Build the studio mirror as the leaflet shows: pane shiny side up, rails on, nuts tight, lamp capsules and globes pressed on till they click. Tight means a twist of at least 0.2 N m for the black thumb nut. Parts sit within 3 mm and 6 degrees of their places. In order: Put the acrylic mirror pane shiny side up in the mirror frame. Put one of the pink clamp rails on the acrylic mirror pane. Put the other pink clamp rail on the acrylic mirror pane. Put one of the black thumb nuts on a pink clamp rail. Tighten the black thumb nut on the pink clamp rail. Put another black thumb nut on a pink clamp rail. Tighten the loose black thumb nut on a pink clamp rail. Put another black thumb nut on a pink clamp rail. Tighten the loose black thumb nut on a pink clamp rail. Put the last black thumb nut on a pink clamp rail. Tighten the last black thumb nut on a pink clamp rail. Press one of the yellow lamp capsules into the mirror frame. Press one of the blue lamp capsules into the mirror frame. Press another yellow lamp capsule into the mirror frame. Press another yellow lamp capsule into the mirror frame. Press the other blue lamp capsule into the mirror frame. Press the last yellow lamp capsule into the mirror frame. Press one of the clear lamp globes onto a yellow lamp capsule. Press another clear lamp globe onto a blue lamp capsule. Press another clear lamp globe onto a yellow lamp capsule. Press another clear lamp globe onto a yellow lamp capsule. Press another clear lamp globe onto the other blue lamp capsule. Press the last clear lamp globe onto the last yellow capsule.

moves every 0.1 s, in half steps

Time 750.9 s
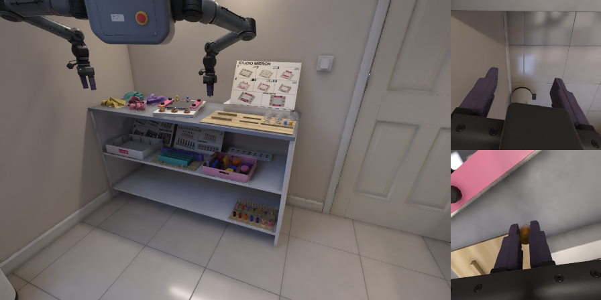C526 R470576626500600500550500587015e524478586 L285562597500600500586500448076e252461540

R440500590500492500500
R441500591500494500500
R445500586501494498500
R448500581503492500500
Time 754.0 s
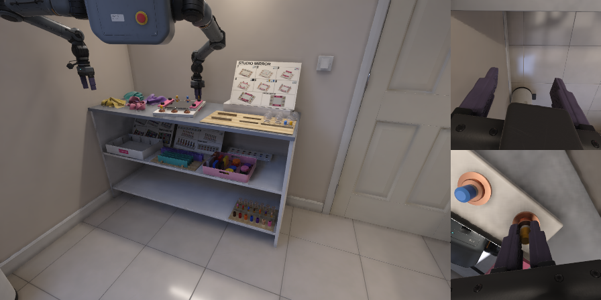C526 R447590663500600500575500566015e485490610 L284562597500600500586500448076e252461540

R500506500
R500512500
R500514500
R500514500
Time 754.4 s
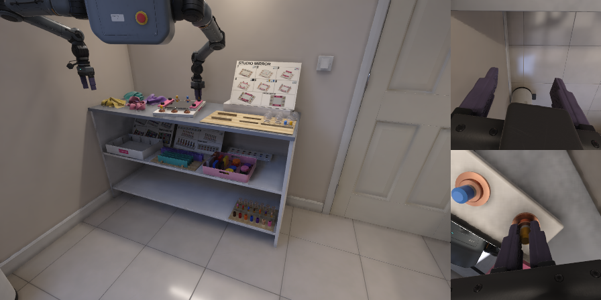C526 R447591663500600500575500566015e484490610 L285562597500600500586500448076e252461540

R500518500
R500522500
hold
hold
R499514502
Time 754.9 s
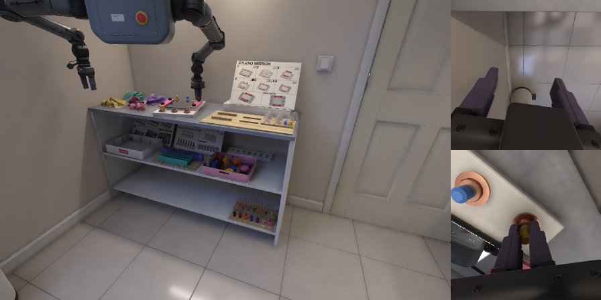C526 R447591663500600499575500566015e484490610 L285562597500600500586500448076e252461540

R499506502
R499500502
R499498502
R499496502
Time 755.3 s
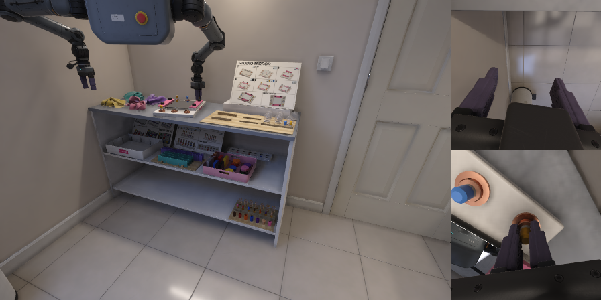C526 R447591663500600500575500566015e485490610 L284562597500600500586500448076e252461540

hold
hold
R499496502500500500514
hold
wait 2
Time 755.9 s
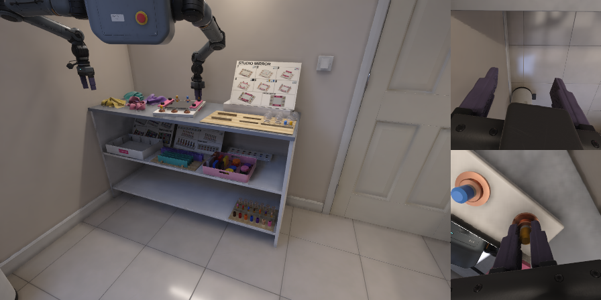C526 R447591663500600500575500566024e485490610 L284562597500600500586500448076e252461540

hold
hold
hold
hold
R500480500
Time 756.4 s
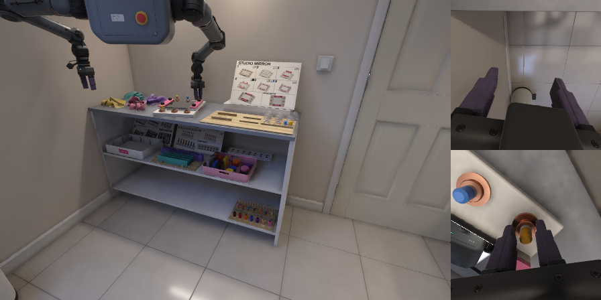C526 R447590663500600500575500566029e485490610 L284562597500600500586500448076e252461540

R501458498
R509440491500504500500
R517434475500512500500e549460496
R531452456500520500500e566460483
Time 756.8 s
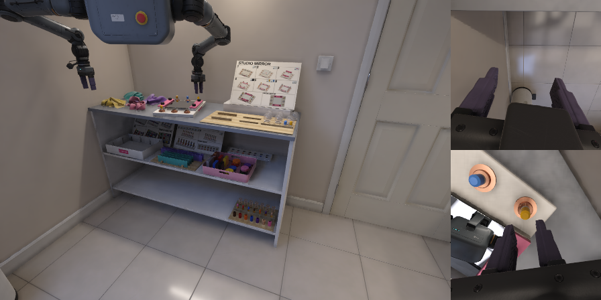C526 R449577660500600500579500561029e493484609 L284562597500600500586500448076e252461540

R544476438500526500500e575470470
R552492422500532500500e580478459
R557498415499536502500
R561500413497538500500
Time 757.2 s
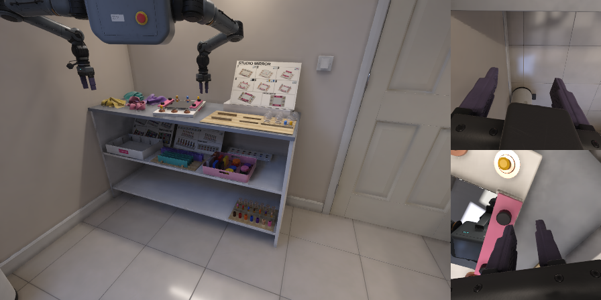C526 R461575643500600500592500539029e510479600 L284562597500600500586500448076e252461540

R562502412498538499500
R560502415500538500500
R563500417499538502500
R565500418499536502500
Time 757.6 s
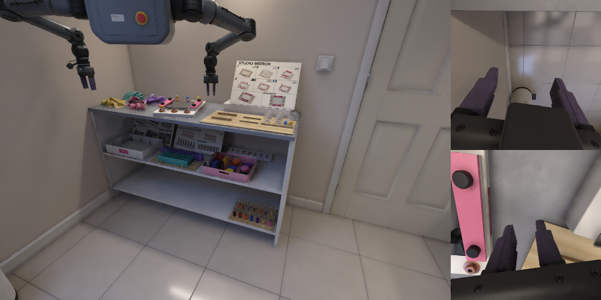C526 R473575626500600500599500515029e526478584 L284562597500600500586500448076e252461540

R565500418500536500500
R566502420500538500500
R568502421498538499500
R568500423498538499500
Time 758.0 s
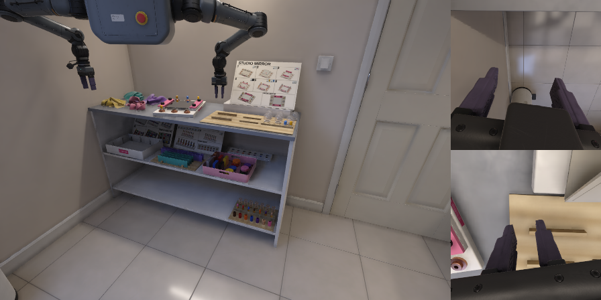C526 R490576606500600500598500482029e538473565 L284562597500600500586500448076e252461540

R570500425500538500500
R573500424500536500500
R575500425499536502500
R574500430499538502500
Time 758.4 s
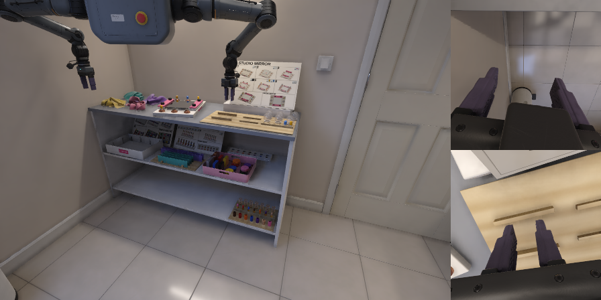C526 R507576590500600500589500455029e544464545 L284562597500600500586500448076e252461540

R576500431500538500500
R576500431500538500500
R578500430500538500500
R579500433500536500500
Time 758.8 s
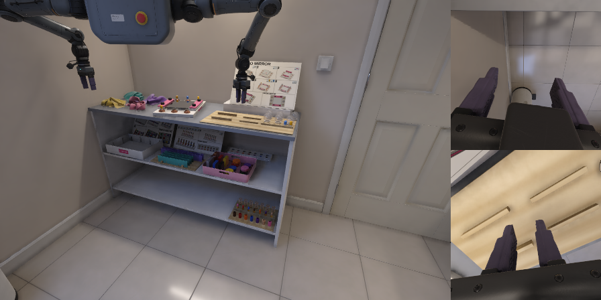C526 R524575575500600500572500431029e544454529 L284562597500600500586500448076e252461540

R580500434500536500500e490462441
R581500437500538500500e488472448
R583500438500538500500e488474455
R585500438500538500500e489478460
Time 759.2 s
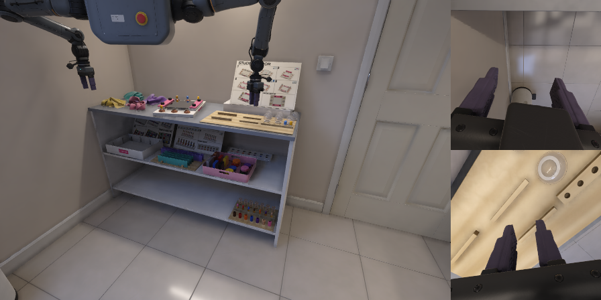C526 R542576561500600500550500413029e542447517 L284562597500600500586500448076e252462540

R586500441500538500500
R586500441500536500500
R587500442501536498500
R586500443500536497500
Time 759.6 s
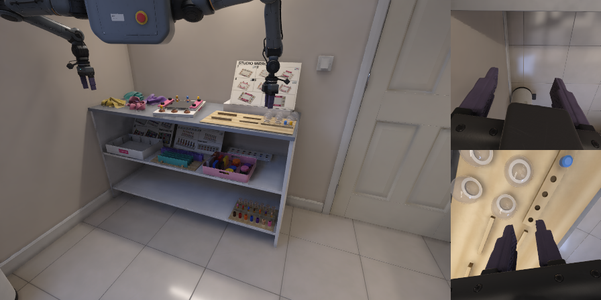C526 R561576548500600500523500403029e540444512 L284562597500600500586500448076e252461540

R583500448498536499500e499508492
R573500456500530500500
R561502462500524500500
R552512468500522500500
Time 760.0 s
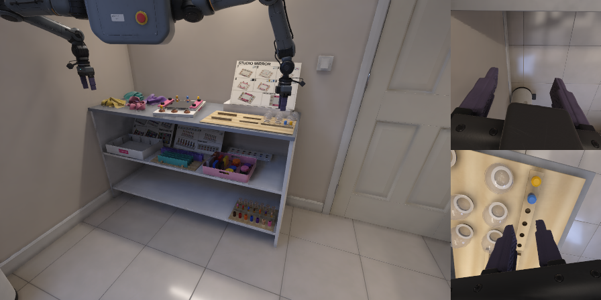C526 R577576539500600500502500400029e540445511 L285562597500600500586500448076e252461540

R543522474500520500500
R529524484500512500500
R513522492
R504514498500502497500
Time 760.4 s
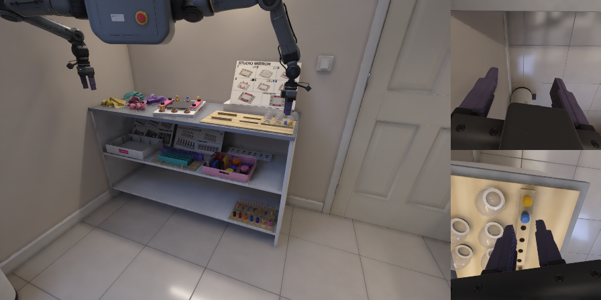C526 R582581536499600500494500400029e542450515 L284562597500600500586500448076e252461540

hold
hold
R500500500
R500504500
R499518502
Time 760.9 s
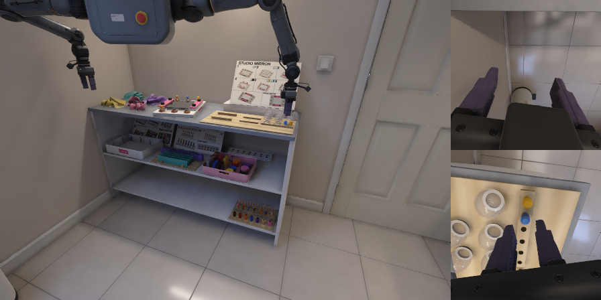C526 R582582536500600500493500400029e542450515 L284562597500600500586500448076e252461540

R498536503
R499552502
R499558502
R499546502
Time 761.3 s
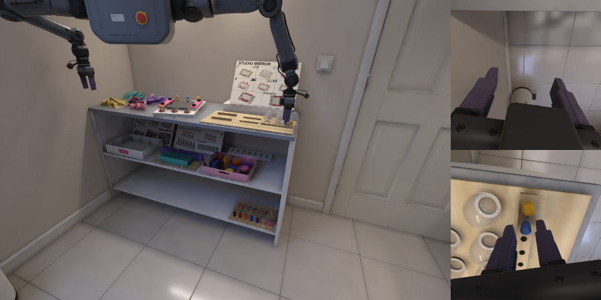C526 R582592536500600500493500400029e544457523 L284562597500600500586500448076e252461540

R498530499e506516536
R501514498
hold
hold
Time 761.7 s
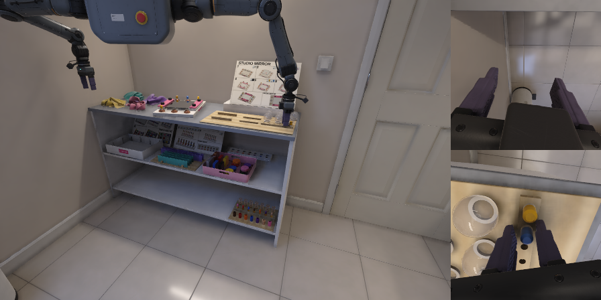C526 R582596536500600500493500400029e544459528 L284562597500600500586500448076e252461540

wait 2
R498500499500500500471
hold
R501500498
hold
R500500500
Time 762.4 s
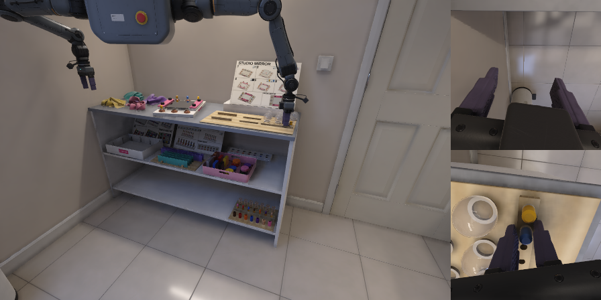C526 R582596536500600500493500400016e544459528 L284562597500600500586500448076e252461540

hold
hold
hold
R500480500
R500456500e496464471 Le500502500
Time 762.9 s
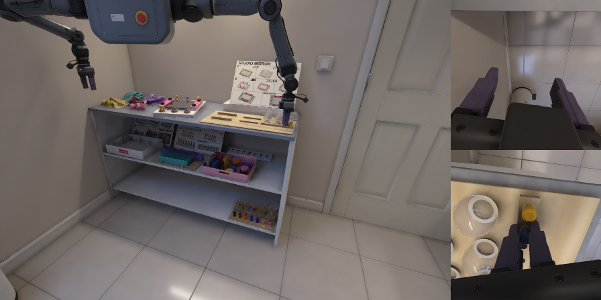C526 R582594536501600500493500400015e544458526 L284562597500600500586500448076e252461540

R497434500
R492424504
R476430517499504502500
R454448531500508503500
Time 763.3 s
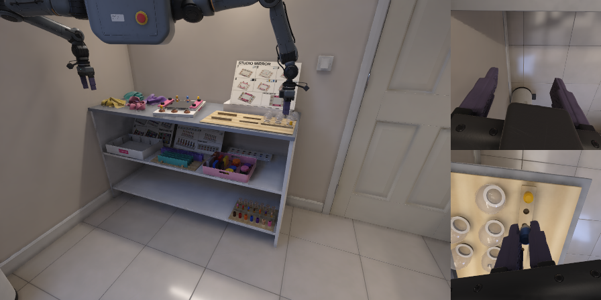C526 R579579537501600500492500400015e542446517 L285562597500600500586500448076e252461540

R433472543502512501500
R419492549500514500500
R409500556499514502500
R405500558499514502500e501508498
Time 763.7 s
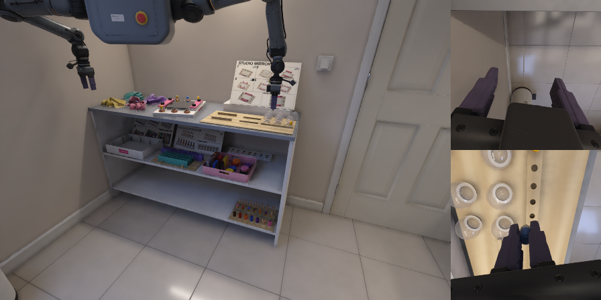C526 R562575548500600500482500402015e540442513 L284562597500600500586500448076e252461540

R405500555500514500500e503516500
R404502553500516500500
R403502551500516500500
R401500550502516501500
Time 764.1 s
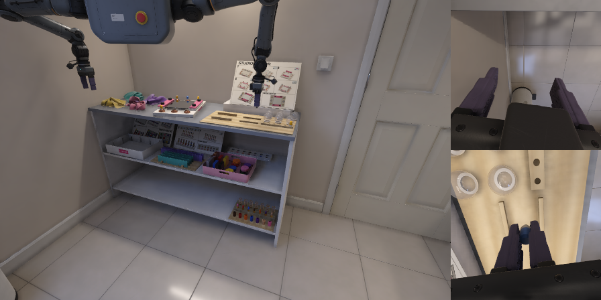C526 R541576559500600500471500404015e541446515 L284562597500600500586500448076e252461540

R401500547502516501500
R402500546499514502500
R400500545499514502500
R397500542500516500500
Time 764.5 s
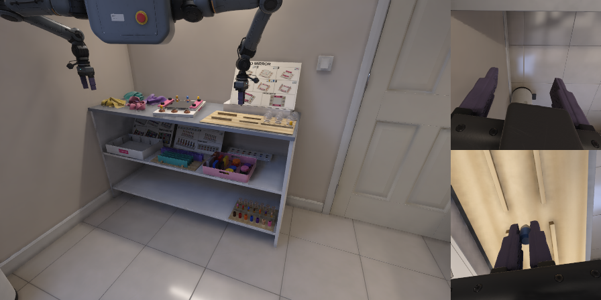C526 R519575569500600500460500408015e544452524 L284562597500600500586500448076e252461540

R396500540500516500500
R396500540500516500500
R397500535500516500500
R397500532500516500500
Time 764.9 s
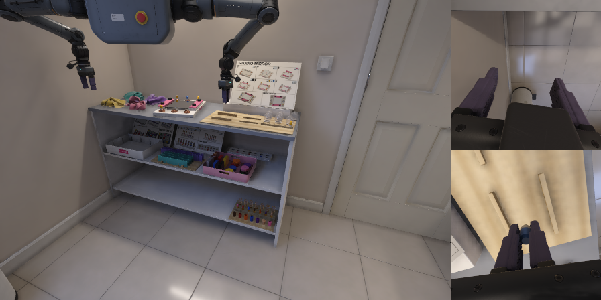C526 R496575578500600500449500414015e544462541 L284562597500600500586500448076e252461540

R395500531500516500500
R393502530500516500500e467560616
R391502526500516500500
R394500526500516500500
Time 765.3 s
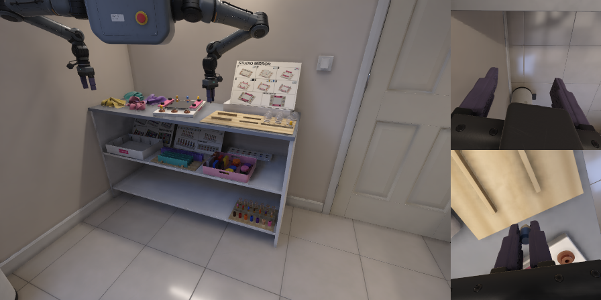C526 R475576583500600501440500420015e537476565 L284562597500600500586500448076e252461540

R392500522498516499500e427552622
R393500520498516499500e411536623
R391500519500516500500e395512624
R391500516500516500500e386494620
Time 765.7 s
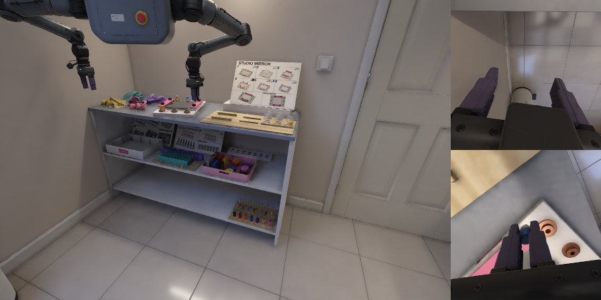C526 R448576588500600500430500429015e517483592 L284562597500600500586500448076e252461540

R396498512500514500500e379482606
R403498510500514500500e384478585
R418500509499512502500e398480558
R432504506499510502500e423492536
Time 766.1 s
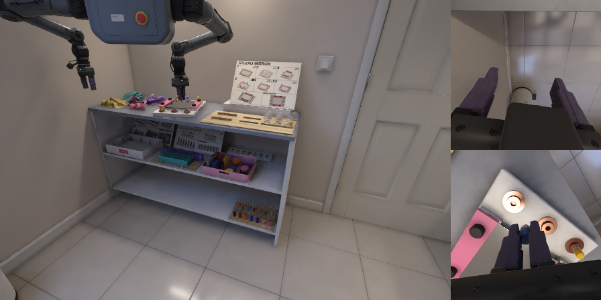C526 R427576591500600500423500436015e492479611 L284562597500600500586500448076e252461540

R442510506500508500500
R447516506500508500500
R465520505
R484522501
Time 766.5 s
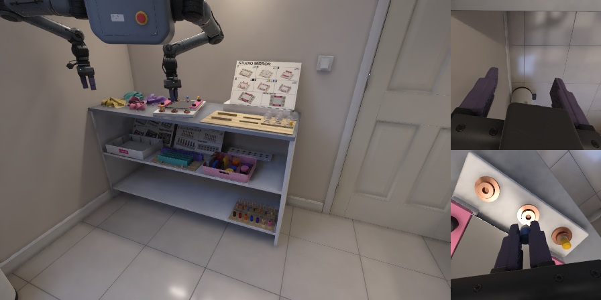C526 R416579592500600500420500441015e480483614 L284562597500600500586500448076e252461540

R494514501
hold
hold
R501500498500502500500
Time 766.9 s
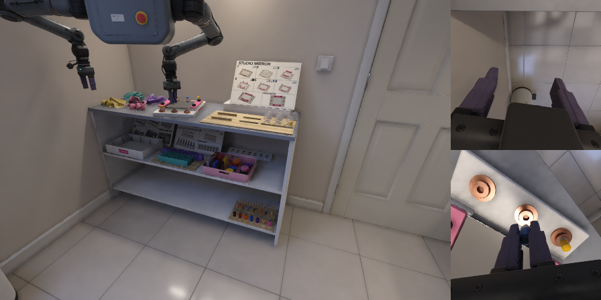C526 R415581592500600500420500440015e480484614 L284562597500600500586500448076e252461540

hold
hold
hold
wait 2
R500518500
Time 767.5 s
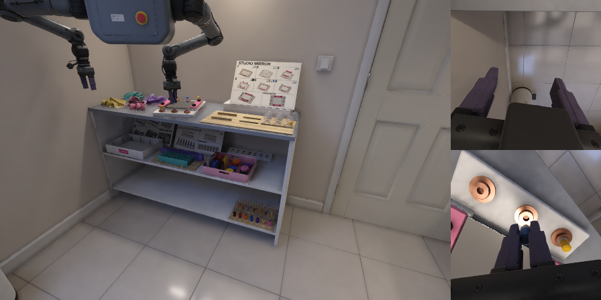C526 R415581592500600500419500441015e480484614 L284562597500600500586500448076e252461540

R500534500
R498536499
R499528502502496501500
R499518502502484501500
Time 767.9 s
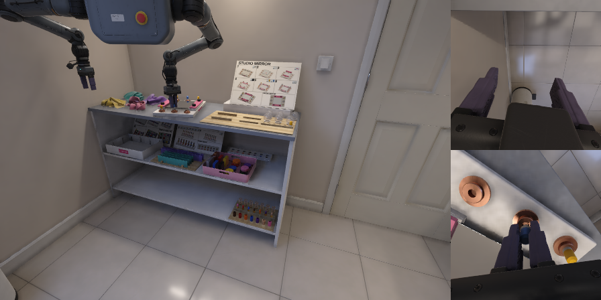C526 R415588592500600500421500439015e479488612 L284562597500600500586500448076e252461540

R500510500500470500500
R500506500500462500500
R500504500500462500500e493488507
R500504500500462500500
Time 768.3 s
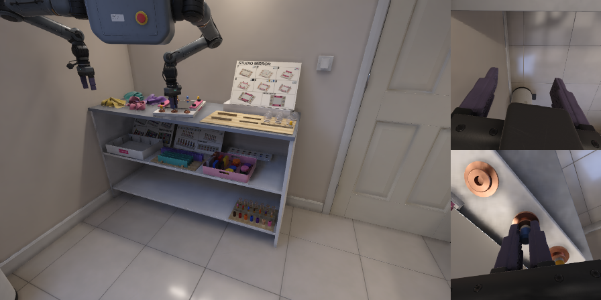C526 R415590592500600500438500422015e478487613 L284562597500600500586500448076e252461540

R500502500500464500500
R500500500500478500500
hold
R500500500
hold
R500502500
